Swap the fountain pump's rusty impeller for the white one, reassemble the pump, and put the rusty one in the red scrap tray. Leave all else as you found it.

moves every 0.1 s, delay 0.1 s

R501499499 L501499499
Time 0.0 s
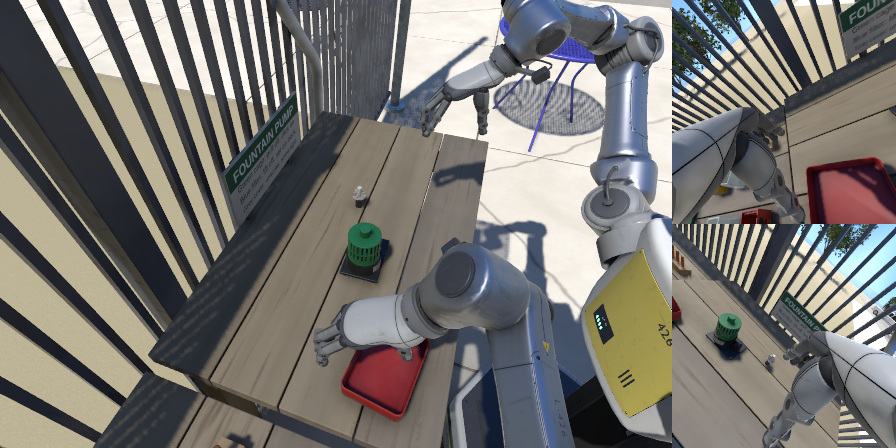C547 R564618427500600500400500509103t509490633i525612635m507613635r489613631e663591465 L511636313500600500600500491103t509510633i525388635m506387635r489387631e550608224

R501497499 L501497499
R502492499e499494501 L501493499e499494500
R502486499e499486500 L501487499e499488500
R502480499e498481500 L501480498e500482500
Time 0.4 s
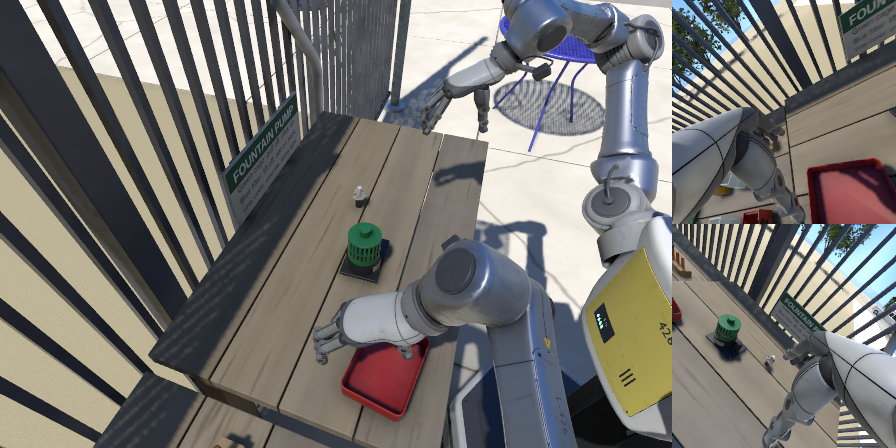C547 R564616427500600500400500509103t509490633i525612635m507613635r489613631e663590465 L511634313500600500600500491103t509510633i525388635m506387635r489387631e550607224

R501476499e496481501 L501476498e500480501
R501474499e496481501 L501474499e500479501
R501479499e497482501 L501479499e499481501
R502481499e498482501 L501481499e499482500
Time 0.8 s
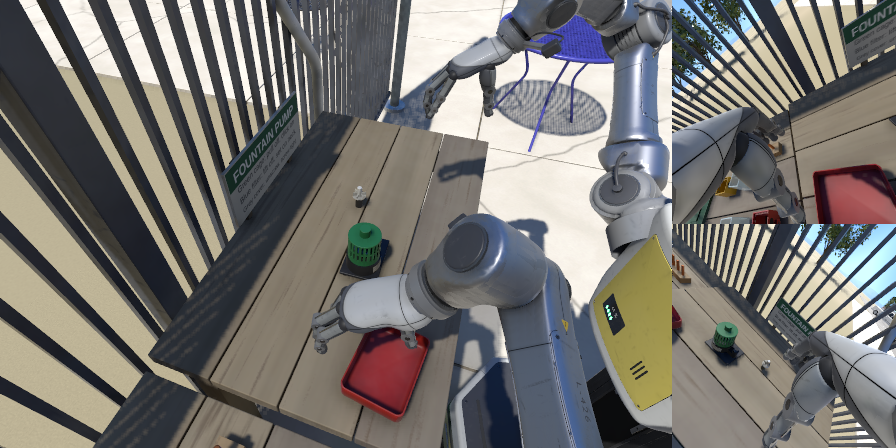C547 R564605427500600500400500509103t509490633i525612635m507613635r489613631e663581465 L511624313500600500600500491103t509510633i525388635m506387635r489387631e550598224

R502480499e499481501 L501480499e499482500
R502479499e498480500 L501479499e499481501
R501481499e498480500 L501481499e499482500
R501481499e498481501 L501481499e499482500
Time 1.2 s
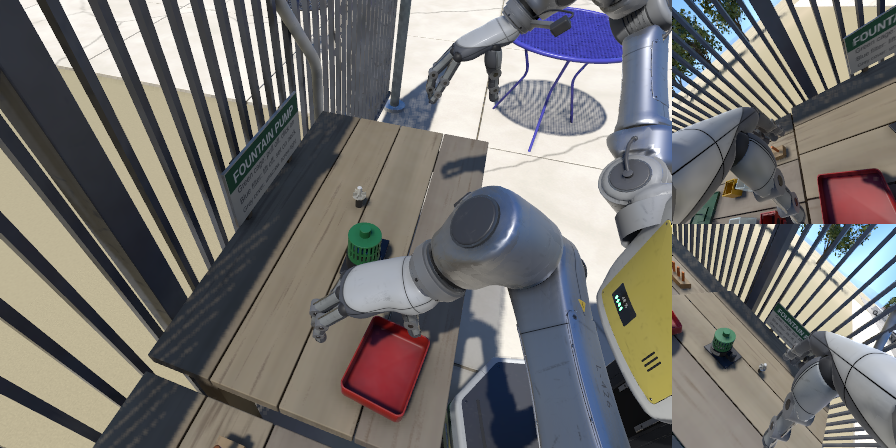C547 R564597427500600500400500509103t509490633i525612635m507613635r489613631e663573465 L511615313500600500600500491103t509510633i525388635m506387635r489387631e550589224

R501480499e498480501 L501480499e500481500
R502479499e498480501 L501479498e500480500
R502478499e498479501 L501478498e500480500
R502478499e498479500 L502478499e499480500
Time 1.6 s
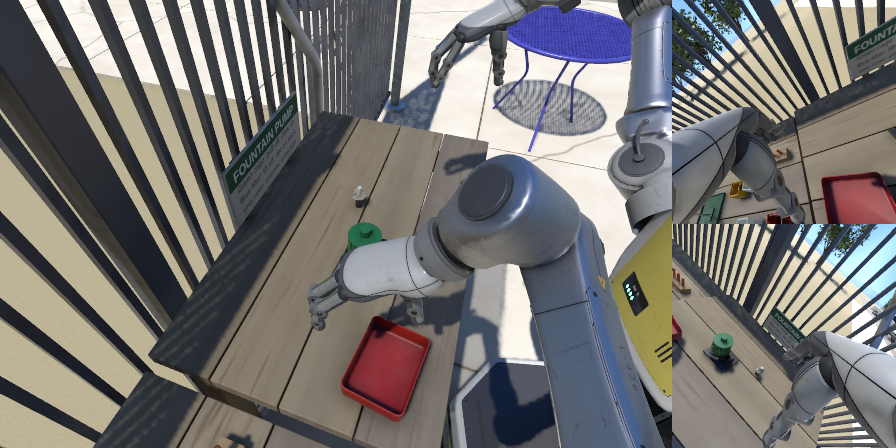C547 R564588427500600500400500509103t509490633i525612635m507613635r489613631e663564465 L511607313500600500600500491103t509510633i525388635m506387635r489387631e550580224

R502479499e498480500 L502480499e499481501
R501482499e499481501 L501482499e499483500
R501488499e500483501 L501487499e499486499
Re500490500
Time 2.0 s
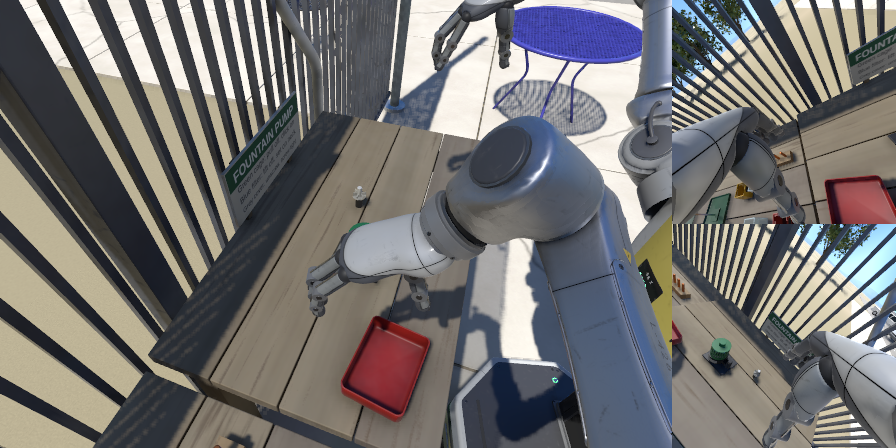C547 R564580427500600500400500509103t509490633i525612635m507613635r489613631e663555465 L511598313500600500600500491103t509510633i525388635m506387635r489387631e550571224

R502498499
hold
hold
hold
hold
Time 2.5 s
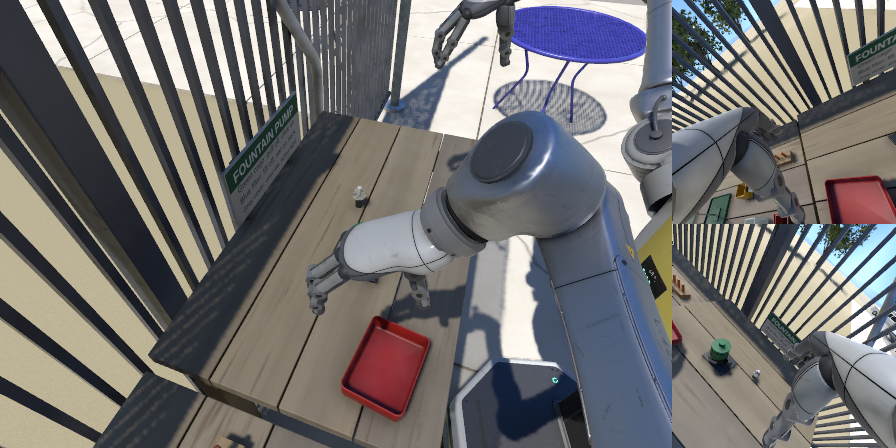C547 R564580428500600500400500509103t509490633i525612635m507613635r489613631e664552464 L511598313500600500600500491103t509510633i525388635m506387635r489387631e550570224

Rr500499500
Rr499481501
Rr499449488
Ri501500500r500436456
Rr501456447
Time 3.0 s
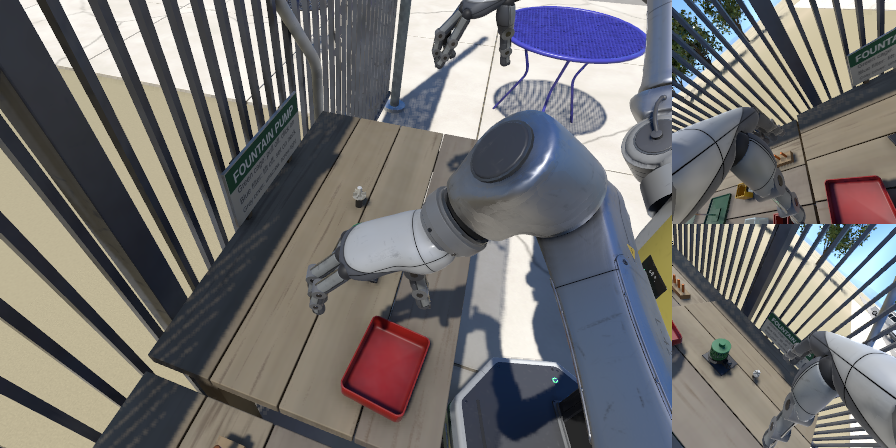C547 R564580428500600500400500509103t509490633i525612635m507613635r488571625e664552464 L511598313500600500600500491103t509510633i525388635m506387635r489387631e550570224

Rr502485461
hold
Rr501500494
Rr500501495
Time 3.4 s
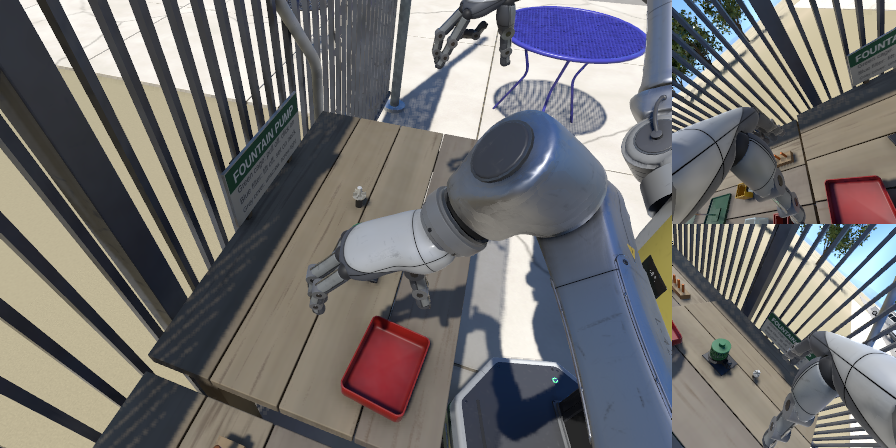C547 R564579428500600500400500509103t509490633i526612635m507613635r490542575e664552464 L511598313500600500600500491103t509510633i525388635m506387635r489387631e550570224

R501499497499500500500
R500500494497501501500
R498500490493503501500
R496501485488504501500
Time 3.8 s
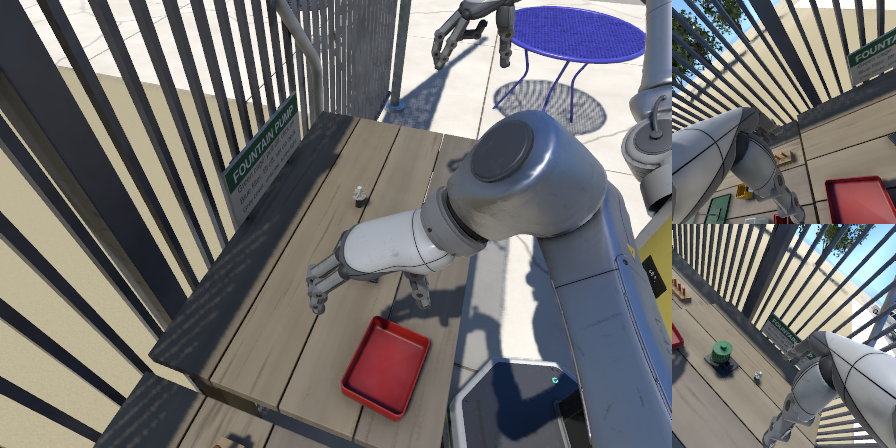C547 R564580426500600496401500510103t509490633i526612635m507613635r489543571e663552465 L511598313500600500600500491103t509510633i525388635m506387635r489387631e550570224

R494501481483506501500
R493500476479508501500
R492499472475509501500
R491497469470511500500 L501499498
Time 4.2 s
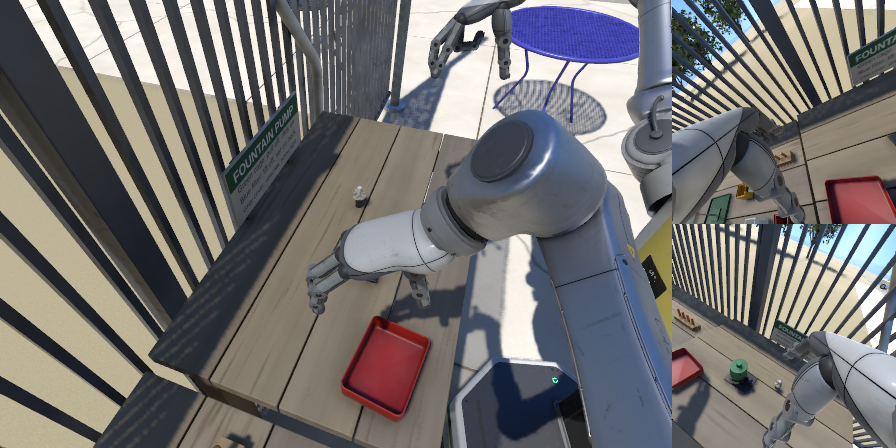C547 R560580416497595469402504520103t509490633i526612635m507613635r489543571e661555467 L511598313500600500600500491103t509510633i525388635m506387635r489387631e550570224

R489493467466513497500
R488489466462515495500
R486486467458517492500e486514509
R485482470455518488500e483517511
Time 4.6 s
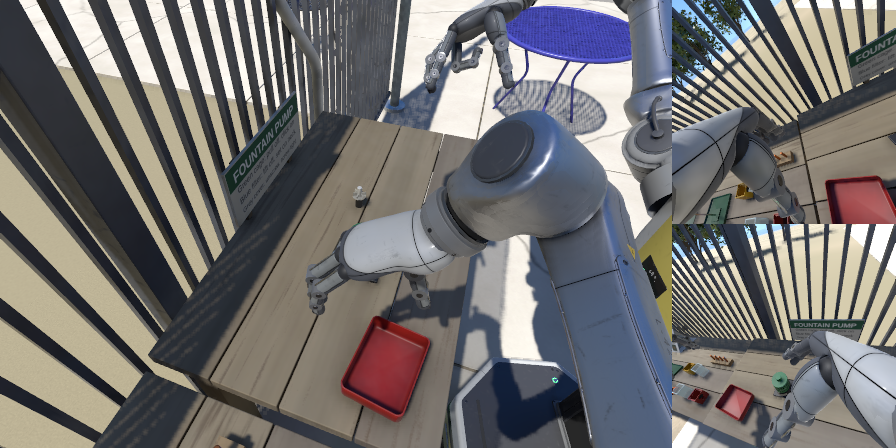C547 R555576400491567426409525533103t509490633i526612635m507613635r489543571e658558469 L511598313500600500600500491103t509510633i525388635m506387635r489387631e550570224

R482480474452519485500e483516510
R480479480450520481500
R478480486448520476500
R475483493446520472500
